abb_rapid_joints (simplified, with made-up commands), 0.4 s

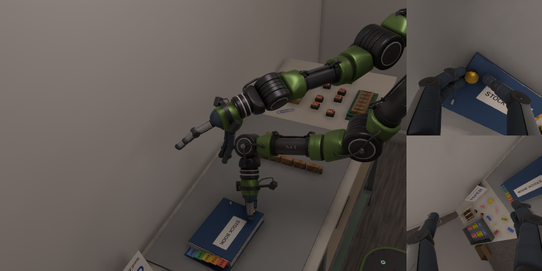R joints -56 59 36 -27 -18 -158, 610 484 430, 47 42 -78, -47 -62 -62, 126, tips 0 -75 145, 12 74 147, -12 74 146. L joints 6 21 58 -36 -91 -70, 555 332 64, 2 -3 -100, -39 92 -4, 30, tips 0 24 145, 12 -23 147, -12 -23 146. Torso joints 827. Base. Camera 97 1275 1243, 42 -65 -63, -88 -47 -10
T_ROB_R: MoveAbsJ [-55.6,59.0,35.9,-27.1,-17.9,-158.2], v10, fine, tool0;
T_ROB_R: g_MoveTo 126.1;
T_ROB_R: Set_thumb [0.0,-75.0,145.4];
T_ROB_R: Set_index [11.5,73.7,146.5];
T_ROB_R: Set_middle [-11.5,74.3,146.5];
T_ROB_L: MoveAbsJ [6.0,20.8,58.4,-36.1,-91.3,-70.0], v10, fine, tool0;
T_ROB_L: g_MoveTo 30.0;
T_ROB_L: Set_thumb [0.0,23.8,145.2];
T_ROB_L: Set_index [11.5,-23.5,146.9];
T_ROB_L: Set_middle [-11.5,-23.2,146.4];
Set_torso [827.3];
Set_base [0.0,0.0,0.0];

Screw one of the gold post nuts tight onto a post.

T_ROB_R: MoveAbsJ [-55.6,59.0,35.9,-27.2,-17.9,-158.1], v10, fine, tool0;
T_ROB_R: Set_thumb [0.0,-74.8,145.3];
T_ROB_R: Set_index [11.5,74.0,146.4];
T_ROB_L: MoveAbsJ [6.1,20.6,58.6,-36.1,-90.9,-70.6], v10, fine, tool0;
T_ROB_L: g_MoveTo 0.3;
T_ROB_L: Set_thumb [0.0,1.5,137.1];
T_ROB_L: Set_index [11.5,-4.7,141.1];
T_ROB_L: Set_middle [-11.5,-6.2,141.7];
Set_base [0.1,0.0,0.0];
